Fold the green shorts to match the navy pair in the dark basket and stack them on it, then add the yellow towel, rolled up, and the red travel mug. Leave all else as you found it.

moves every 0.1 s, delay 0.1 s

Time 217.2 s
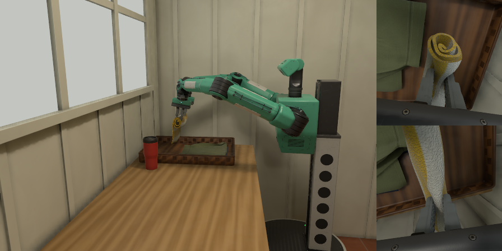C512 R488591746483598503403483516013e582536786 L482591706482598502403482516017e540535624

hold
hold
hold
hold
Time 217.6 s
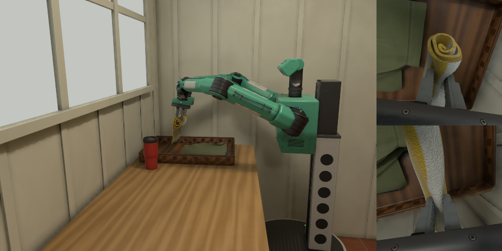C512 R488591746483598503403483516013e582536786 L482591706483598502403482516017e540535624

hold
hold
hold
hold
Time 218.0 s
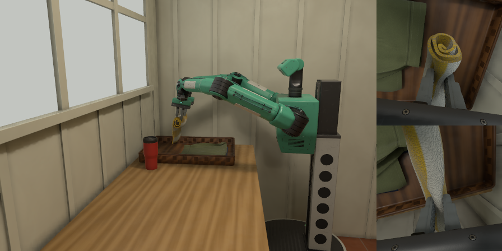C512 R488591746483598503403483516013e582536786 L482591706483598502403482516017e540535624

hold
hold
R501504501 L500503500
R501508502499500500500 L500508501
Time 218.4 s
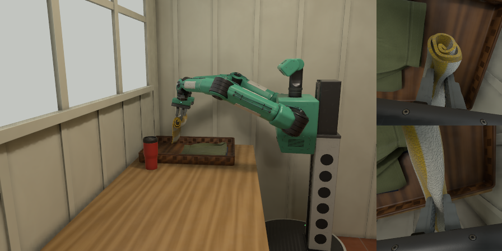C512 R488592746483598503403483516013e582537786 L482592706482598502403482516017e540535624

R500511503 L499511502
R499511502 L499511503
R499511502 L499511502
R500511502 L500512502
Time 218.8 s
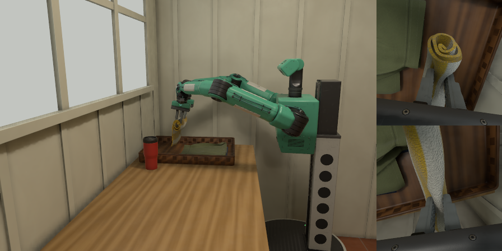C512 R488597748483599502403483516013e581539787 L481597707482598502403482516017e539538625

R499512502 L500512502501500500500
R499513502 L499512502
R498513502 L498513502e497508506
R498513502501500501500 L498514502e497508507
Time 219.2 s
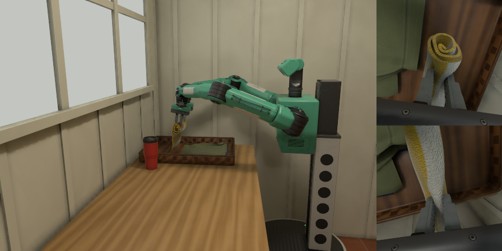C512 R487603749483599502403483516013e580542788 L480603708483598503403483516017e538541626

R499514502 L499514502e497509506
R499514502 L499514501
R498514502 L498515501
R498515502 L498515501501500501500
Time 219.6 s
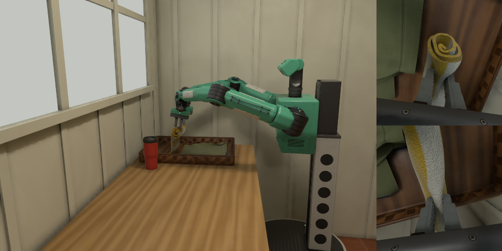C512 R486609750482598503403482516013e579545788 L479609709483598503403483516017e536544627

R498516501500500501500 L498515502
R497514501 L497514501500501502500
R497512502500500502500 L496513501
R495512502 L495512501500500502500
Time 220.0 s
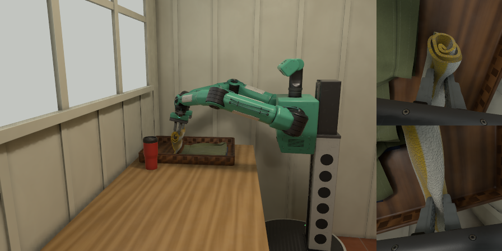C512 R484616751481598503403481516013e578548789 L477616710481598503403481516017e535547628

R493511501501500502500 L493510501e498508508
R491509500 L491509501501500502500e498508509
R489508501500500502500 L489508501
R487508501500500502500 L488509501500501502500
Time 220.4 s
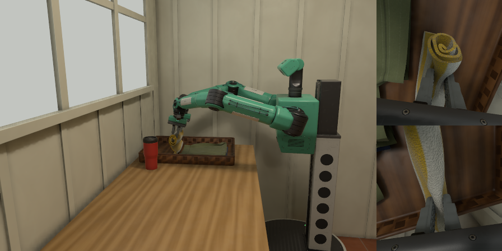C512 R481620751480598503403479515013e577551787 L474620711479598504403479515017e535549630

R487507501500500502500 L487507502500501503500
R487507501501500502500 L487507501500500503500
R488507501501500503500 L488507501
R489507501 L489507501500500502500
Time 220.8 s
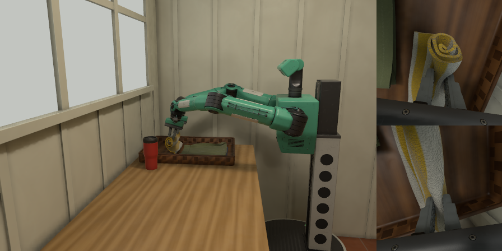C512 R475624752477597504404477515013e574555784 L468624711477597504404477516017e534553633

R490508501500500502500 L490507501501500503500
R491507501 L490507501
R492506501500500502500 L490506501500500502500
R492506501 L491506501500500502500
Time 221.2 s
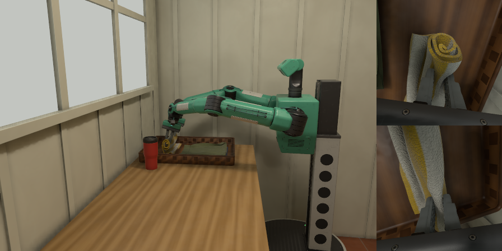C512 R469628753475597504405474515013e571559781 L463628712475597504405474515017e534558636

R492506501500501502500 L492507501500500502500
R493506500 L493506500
R496503500501500501500 L496502500
hold
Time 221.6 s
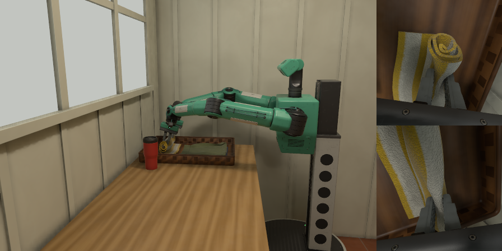C512 R466631753473596504405473516013e570562779 L459631713473596504405473515017e534561639

hold
hold
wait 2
L502499499
R502498499 L502499498
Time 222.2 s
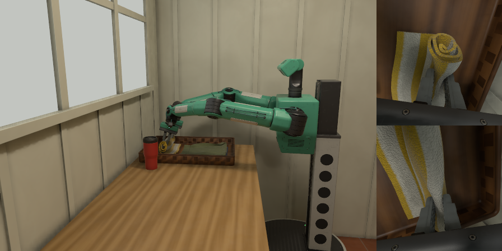C512 R466631753473596505405472515013e570562779 L460631713473596504405473515017e534561639

Le500501504
hold
hold
hold
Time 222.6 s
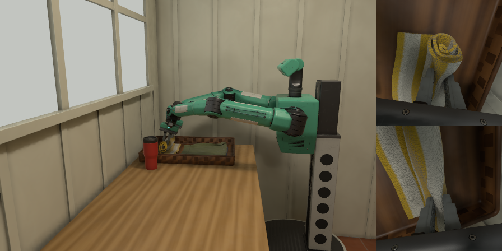C512 R466630753473596505405472515013e570562779 L460631713473596504405473515017e534560639

hold
R496499500500500501500 L496498501501501502500
R491499501500500502500 L491497502501501503500
R490499501500500503500 L490497502500500503500
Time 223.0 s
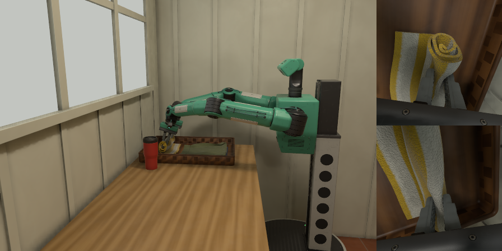C512 R464631754472596504405472515013e569563777 L458630713472596505406471516017e534561640

R491498502500500503500 L492498502500500504500
R494497501501500503500 L495498501501500504500
R497498500501500503500 L496498500501500504500
R500499500501500504500 L499499499501500504500
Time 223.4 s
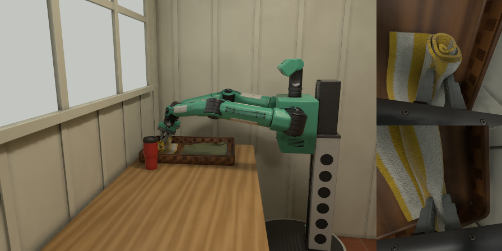C512 R461630754468595505407468515013e568564776 L454630714467594505407467515017e534562641

R503500500500500504500 L503500499501500504500
R506501499500500504500e503496506 L506502499501500504500
R509502498500500504500 L509503498500500503500
R511503499501500503500 L511503497500500503500e500495494
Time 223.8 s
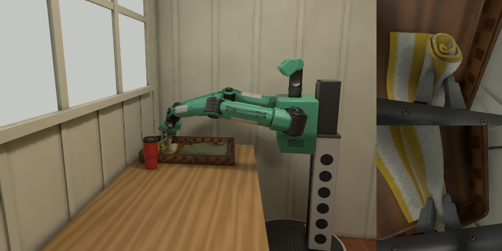C512 R463631754463593506409462515013e570561780 L456632714462592506409462515017e533560637

R511502499501500502500 L511501498e501494494
R510501498500500502500 L511501498500501502500e500496496
R510501498500500503500 L511502498501501503500e499497495
R511502498 L510502498501500503500
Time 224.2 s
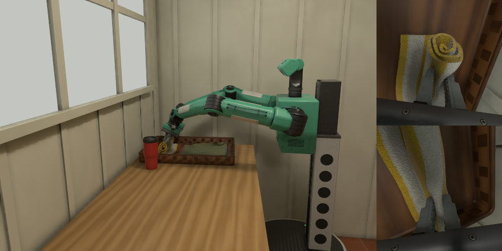C512 R466633753460591506410460515013e572559783 L460632713460591507410459515017e534557635

R511501499500500502500 L511502498
R510502498500500503500 L511503498500500502500
R510503498 L510503498500500503500
R510504498501500502500 L509503498500500503500
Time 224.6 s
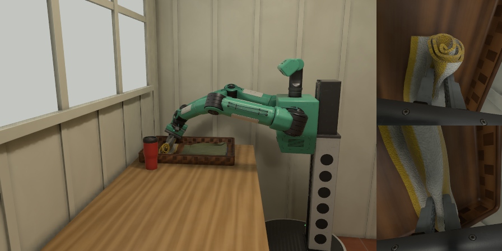C512 R470634753456590506411456515013e575556787 L464634712457590507411456515017e534554632

R510504498501500502500 L509503498
R509503498500500502500 L509504498501500502500
R508503499500500502500 L509504498501500502500
R508504499501500502500 L508504498500500503500
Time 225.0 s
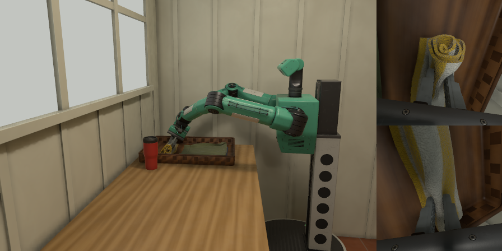C512 R474636752454588507413453514013e577555790 L467636712453588508413453514016e534553629

R508504499501500502500 L508504499500500503500
R507504499500500502500 L508504499e498507496
R507504499500500502500 L507503498500500502500e497510494
R506504498500500502500 L506504498500500502500
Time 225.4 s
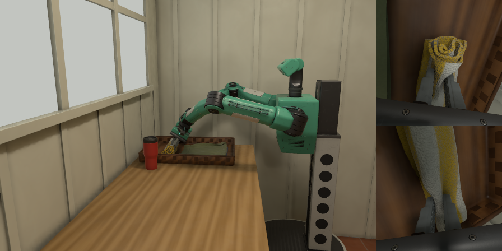C512 R477638752451587508414450514013e578554791 L470638711450586508415450514016e533553628

R506503498500500502500 L505504499500500502500
R504502500 L504502499
hold
hold
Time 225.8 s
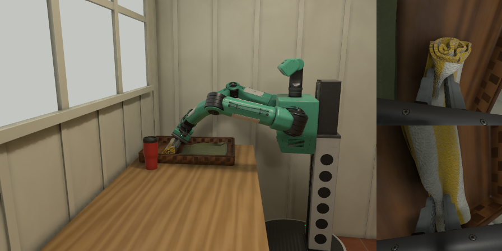C512 R478639752449586508415449514013e579554792 L471639711449586508416448514017e533554627

hold
R499498500501500500540 L499498500501500500539
R497497500501500500540 L497497500
R498497500500500500531
hold
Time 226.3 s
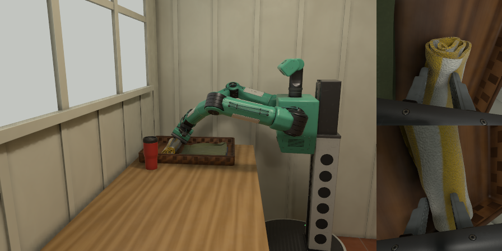C512 R477639752449586508415449514053e578554792 L470639711449586509415448513054e533554627

L501498500
R502498499
R504495499 L504495499
R508492499 L508492498
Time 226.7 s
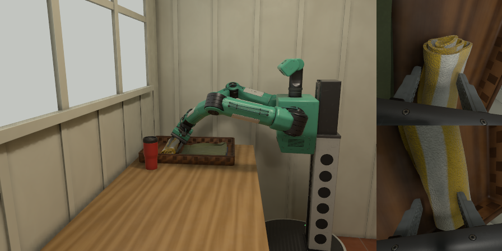C512 R477639752449586508415449514054e579553792 L471639711449586509415448513056e533553627

R510489498501500501500 L510489498
R510488498501500500500 L510489498499501500500
R509488498500500498500 L509488498499501498500
R509487498500500497500 L509487498499500497500
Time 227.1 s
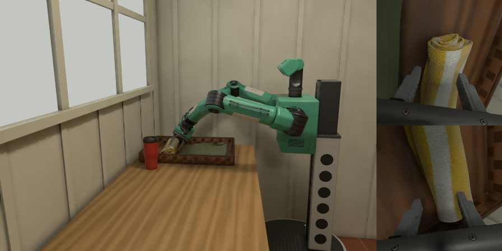C512 R481634751449586509415449514054e581550794 L474634711449586509416448514056e534550625

R509486498500500496500 L508486498500500496500
R509485498499500495500 L509486498500500495500
R509484499499500494500 L509485498499500494500
R508484499499500494500e501494497 L508484499499500494500e502494502
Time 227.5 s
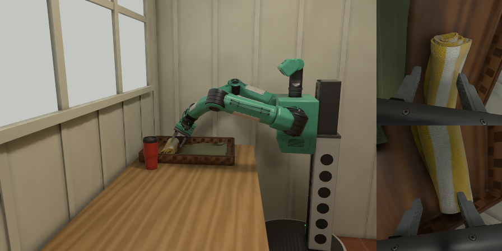C512 R484629751455589508412454514054e583547795 L477629710455589508412454514056e535548623

R507484498499500494500 L507484499499500495500
R508484498499500495500 L507484499499500495500
R507484498500500495500 L507484499499500495500
R507483499500500495500 L507484499499500494500
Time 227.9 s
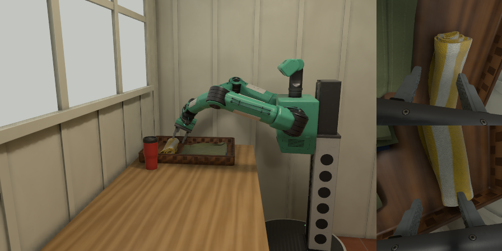C512 R487622750462592506409462515054e584544794 L480622710462592507409462515056e536545622

R506484498499500494500 L506485499499500494500
R506485499499500494500 L505485498499500495500
R505486499499500495500 L505485499500500495500
R505486499500500496500 L505486498500500496500
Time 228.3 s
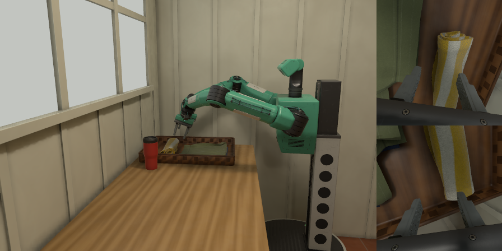C512 R489616750470595505406470515054e584542793 L482616709470595505406469516056e536544622

R505486499500500496500 L505487499499500496500
R504487499499500496500 L504488499499500496500
R503492499 L503492499
hold
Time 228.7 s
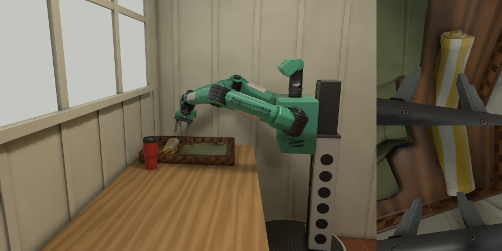C512 R490611750475597504404475515054e584541793 L484612709475597504405475516056e536543622

R501499499 L501499500
hold
L501499499500499500540
R501497500 L501497497502497501540e501497498
